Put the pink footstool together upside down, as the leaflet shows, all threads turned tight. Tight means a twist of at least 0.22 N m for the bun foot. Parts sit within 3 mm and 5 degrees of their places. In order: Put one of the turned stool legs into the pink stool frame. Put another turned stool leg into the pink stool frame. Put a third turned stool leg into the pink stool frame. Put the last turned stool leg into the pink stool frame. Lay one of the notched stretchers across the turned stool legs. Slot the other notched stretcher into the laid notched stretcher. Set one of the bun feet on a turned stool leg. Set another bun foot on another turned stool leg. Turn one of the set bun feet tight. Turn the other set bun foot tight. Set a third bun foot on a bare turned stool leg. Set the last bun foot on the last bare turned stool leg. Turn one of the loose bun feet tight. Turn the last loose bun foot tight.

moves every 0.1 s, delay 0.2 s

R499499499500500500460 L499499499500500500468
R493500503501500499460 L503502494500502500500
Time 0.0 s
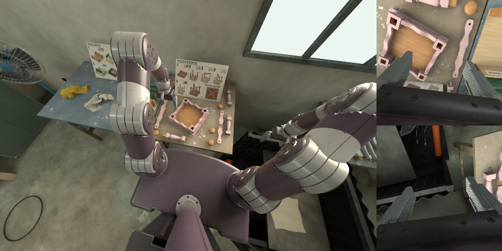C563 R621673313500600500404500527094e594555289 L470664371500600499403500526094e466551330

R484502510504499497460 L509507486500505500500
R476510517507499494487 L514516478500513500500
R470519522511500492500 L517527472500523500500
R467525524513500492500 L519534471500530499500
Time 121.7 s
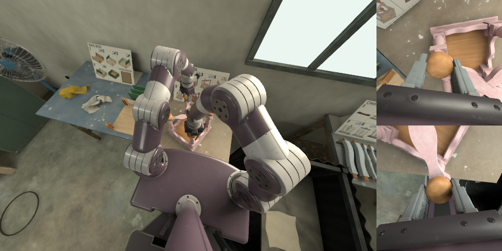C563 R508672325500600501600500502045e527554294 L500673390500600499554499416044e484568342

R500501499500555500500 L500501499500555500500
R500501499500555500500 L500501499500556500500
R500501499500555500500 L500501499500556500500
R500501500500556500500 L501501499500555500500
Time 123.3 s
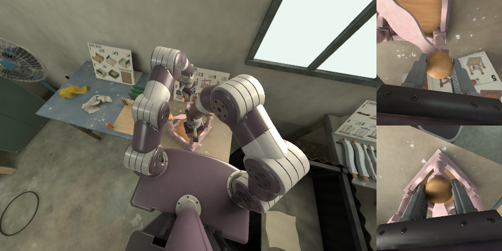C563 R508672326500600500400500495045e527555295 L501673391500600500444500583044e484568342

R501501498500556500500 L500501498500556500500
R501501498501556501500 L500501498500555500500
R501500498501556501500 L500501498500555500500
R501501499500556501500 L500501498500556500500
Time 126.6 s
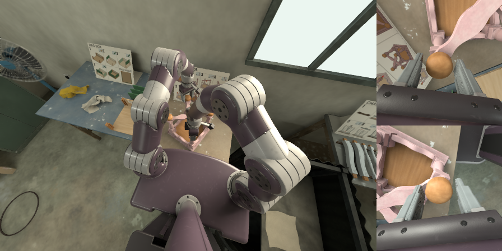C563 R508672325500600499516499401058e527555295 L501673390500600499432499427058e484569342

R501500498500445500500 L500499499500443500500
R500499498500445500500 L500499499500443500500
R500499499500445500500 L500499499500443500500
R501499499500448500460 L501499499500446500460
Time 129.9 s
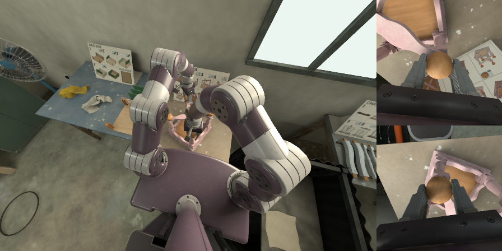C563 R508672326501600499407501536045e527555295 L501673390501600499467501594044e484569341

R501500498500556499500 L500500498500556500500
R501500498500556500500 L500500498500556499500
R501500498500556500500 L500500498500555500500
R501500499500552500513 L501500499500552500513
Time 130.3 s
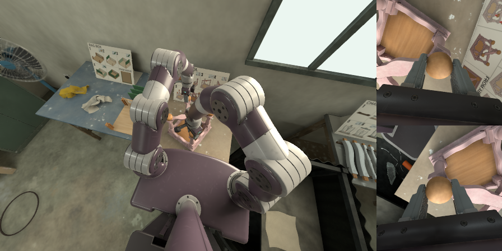C563 R508672325501600500463501593045e527555294 L501673390500600499547501588044e484569342

R501500499500533500500 L501499499500533500500
L500499499501512500500
hold
hold
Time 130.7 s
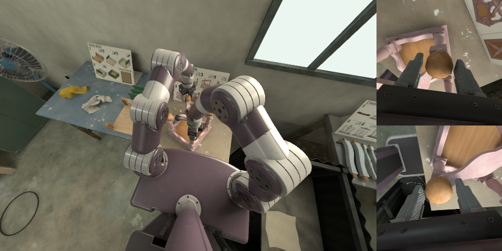C563 R508673325501600499522501597058e527555295 L501673390500600498588501547057e484569342

hold
R500499499501477500500 L501498500500476500500
R499499499501453500500 L501498500500453499500
R499499498500444500500 L501498499500444500500
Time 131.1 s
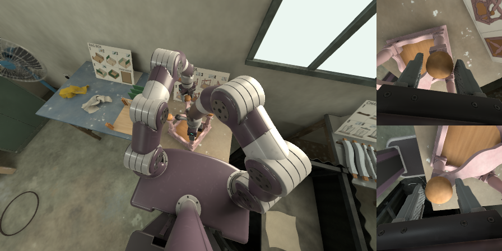C563 R508673325501600499518500598058e527555294 L500673390500600499587500550057e484569342

R500499498500444500500 L500499499500444500500
R501499499500444500500 L500499499500444500500
R500499500500444500500 L500499499500444500500
R500499499500444500500 L501499499500444501500
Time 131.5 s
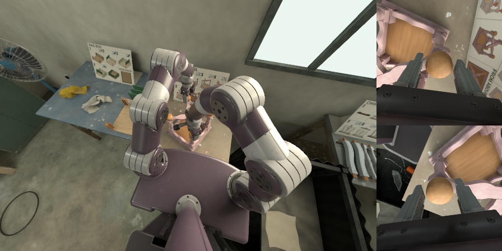C563 R508672325501600500441500581058e527555294 L501673391501600499523500597057e484569341

R500499499500444501500 L501499499500444501500
R500499499499444501500 L501499499500444500500
R501499499500444500500 L500499499500443500500
R500500499500444500500 L500499499500443500500
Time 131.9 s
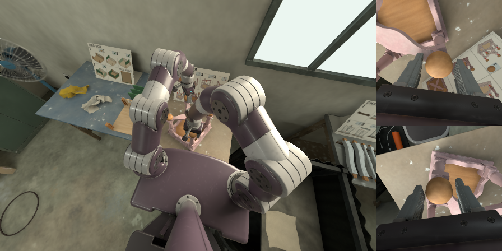C563 R508672325500600501401500510058e527555294 L501673391500600500443500582057e484569341

R500500499500444500500 L500499499500444500500
R500499499500444500500 L501499499500444500500
R501499499500444500500 L501499499500444500500
R501499499500444500500 L500499498500444500500
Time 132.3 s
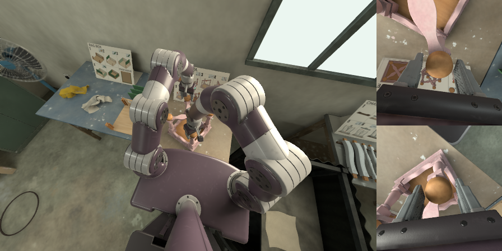C563 R508673325500600500425500434058e527555294 L501673391500600499401500513057e484569341

R501499498500444500500 L500499498500444500500
R500499498500445500500 L500499499500444500500
R500500499500445500500 L501499499500444500500
R500500499500444501500 L500499499500444500500
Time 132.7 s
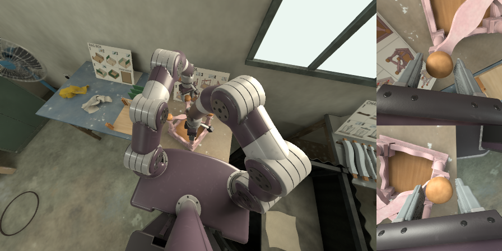C563 R508672325500600499499499400058e527555294 L501673391500600499424499435057e484569342

R501499499500444501500 L500499498500444501500
R501499499501444500500 L501499498500444501500
R501499499501444500500 L501499499501444500500
R500499498500444500500 L500499499501443500500
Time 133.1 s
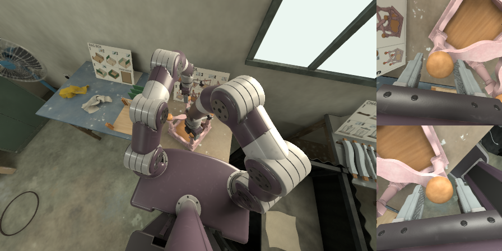C563 R508672325500600499573499431058e527555294 L501673390500600498497498400057e484570341

R500499498500448500460 L500498499500447500460
R500500499500467500460 L501498499500467500460
R501500499500488501460 L501499499500488500460
R501500499500499501490 L500499499500499500490
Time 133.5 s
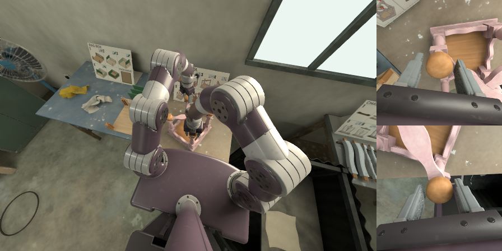C563 R508672325501600500600499502045e527555294 L501673391500600499568499427045e484570342

R500500499500501500490 L500499499500501500490
R500500499500500500490 L500499499500500500490
hold
hold
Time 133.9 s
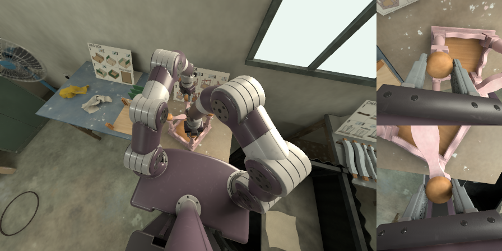C563 R508672325501600499600499506045e527555295 L500673391500600499571499430044e484570342

hold
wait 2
R500500499500523500500 L501500499500523500500
R500500499500546499500 L501500499501546500500
R500500499500555499500 L501500498501555500500
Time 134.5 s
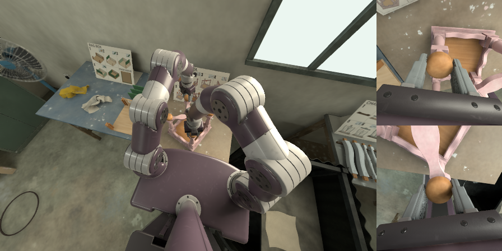C563 R508672325500600499600500503045e527555295 L501673391500600499569499427044e484570342

R500500499500556499500 L501500499500556499500
R500500499500556499500 L500500499500556499500
R501500499500555499500 L500500499500555499500
R501500499500555499500 L501500499500555500500
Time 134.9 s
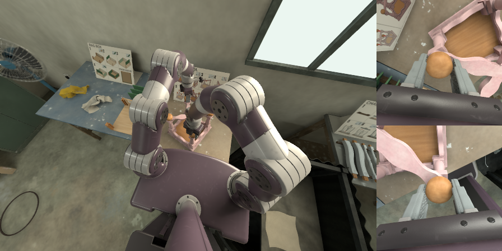C563 R508672325500600499571499429045e527555295 L501673391500600499495499400044e484570342

R501500499500556499500 L501500499500556500500
R500500499499556499500 L501500499500556499500
R500500499499556500500 L500500499500556499500
R500500499500555500500 L501500499500555499500
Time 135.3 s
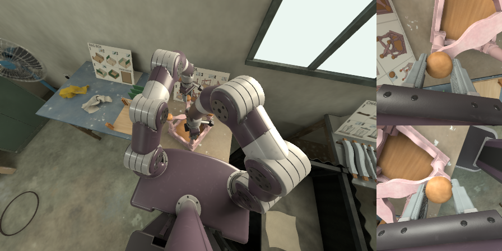C563 R508672325501600500506500400045e527555295 L501673391500600498430499429044e484570342

R501500499500556500500 L501500499501555499500
R501500499500556500500 L501500499500556499500
R501500499499556500500 L501500499500556499500
R501500499499555500500 L501500499500555499500
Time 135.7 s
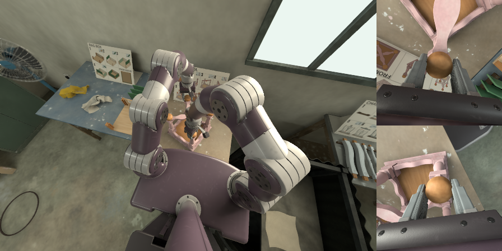C563 R508673326500600499424500435045e527555295 L501673391500600499401500513044e484570342

R500500499500555500500 L501500499500556499500
R501500499500556499500 L501500498499556499500
R501500499500556499500e500501500 L500500498499555499500e500498503
R501500499500555500500 L500500498499555499500
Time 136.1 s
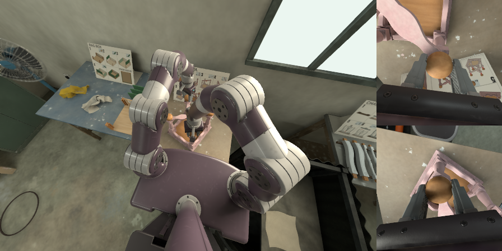C563 R508673326500600499401500512045e527555295 L501673391500600499443501582044e484570342

R501500498500555499500 L501500498499556499500
R501500498500556499500 L501500498500556500500
R501500498500556499500 L500500499500555500500
R501500499500555499500 L500500499500555500500
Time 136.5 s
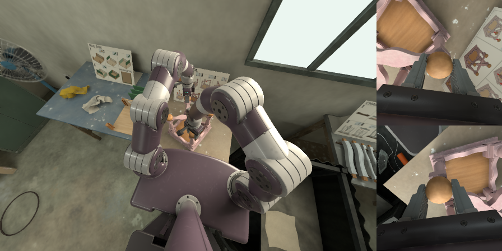C563 R508674326500600499442500581045e527556295 L501674391500600499521501598044e484570342

R501500499500551499513 L500500499500552500514
R500500499500533500500 L500500499500533500500
L501499499500512500500
R500499499500502500500
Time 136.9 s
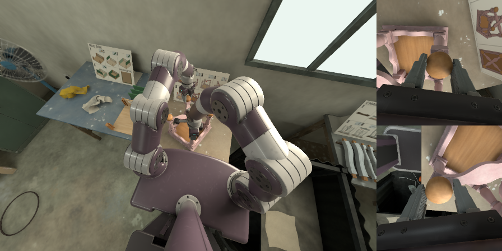C563 R508674325500600500514500599058e527556295 L500674390500600498583501556058e484570342

hold
hold
R501499498500475500500 L500499499501476500500
R501499498500451500500 L499499499501453500500
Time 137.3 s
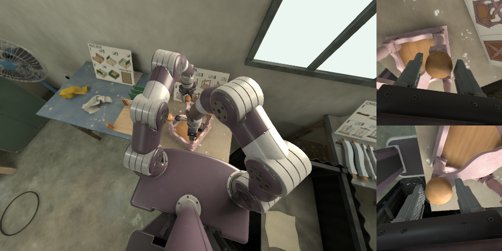C563 R508674325500600500519500598058e527556295 L501674390500600498585501552058e484570342

R501499498500442501500 L500499499500443500500
R500499499500443501500 L500499499500443500500
R501499499500443500500 L500499499500443501500
R501499499500443500500 L500499499500443501500
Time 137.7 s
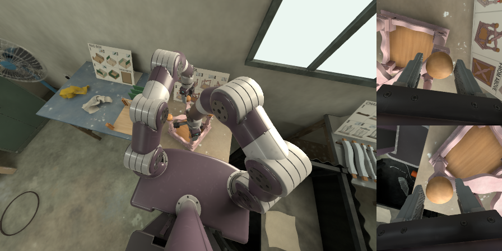C563 R508674325500600499453500589058e527556295 L500674390500600499536501593058e484570342

R500499499500443500500 L501499499500443500500
R500500499500443500500 L501499499500443500500
R500500499500442500500 L501499499500443501500
R500499499500442501500 L500499499500443501500
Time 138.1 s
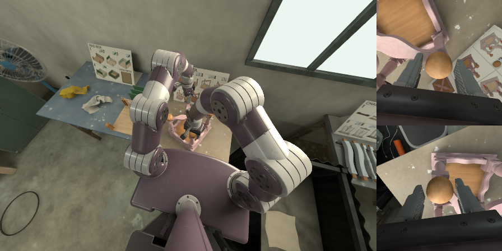C563 R508674325500600499403501524058e527556295 L500674390500600499454501589058e484570342

R500499499500443501500 L500499499500443500500
R501499499500443500500 L501499499501443500500
R501499499501443500500 L501499498501443500500
R500499499501443500500 L500499498500443500500
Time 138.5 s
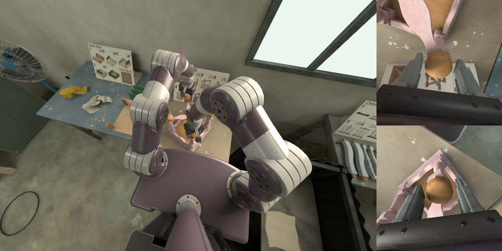C563 R508674325500600499418500442058e527556295 L500674391500600499403500524058e484570342

R500500498500443500500 L500499499500443500500
R500500498500443500500 L501499499500443500500
R501499499500443500500 L501499499500443500500
R501499499500442500500 L500499499500443500500
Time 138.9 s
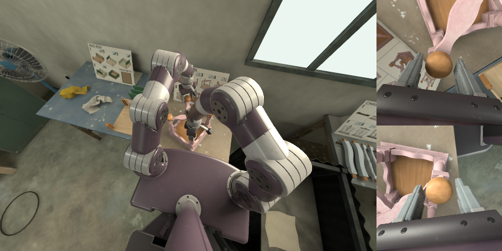C563 R508674325500600500489500401058e527556295 L500674391500600499418499443058e484570342

R501499499500442500500 L500499499500443500500
R500499499501443500500 L501499499500443500500
R500499499501443500500 L501499499500443501500
R500500499500443500500 L500499498500443501500
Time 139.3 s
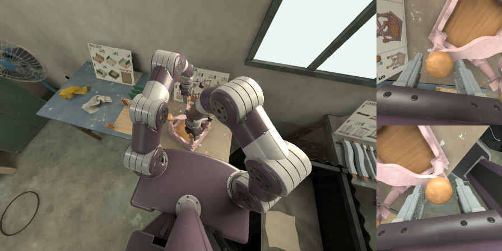C563 R508674325500600500568500427058e527556295 L500674391501600499489499401058e484570342

R501500499500443500500 L500499499501444500500
R501499499500447501460 L500499499501447500460
R501499498500466501460 L501499499500466500460
R500499498500488500460 L501499499500488500460
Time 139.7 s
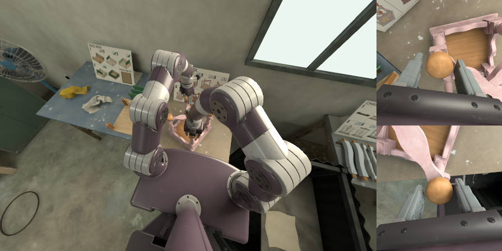C563 R508674325500600500600500502058e527556295 L500674391501600499566499425058e484570342

R500499499500498500490 L501499499500499500490
R501499499500500500490 L501499498500500500490
R501499499500501500490 L501499498500500500490
hold
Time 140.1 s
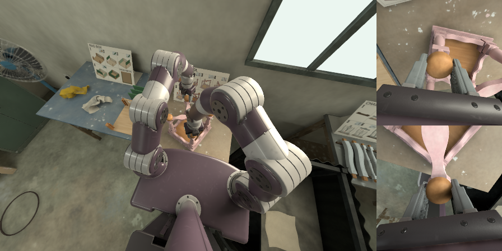C563 R508674325500600500597500523044e527556295 L500674391500600499580499440043e484570342

L500499499
hold
hold
hold
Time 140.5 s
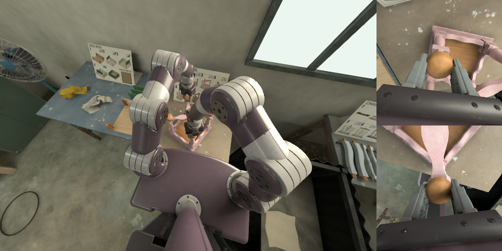C563 R508674325500600500598500522044e527556295 L500674391500600499580499440043e484570342

R500500499500523500500 L501499499500524500500
R500500499500547500500 L501500499500547500500
R501501499500556500500 L501500499500557500500
R501501499500557500500 L500500499500557499500
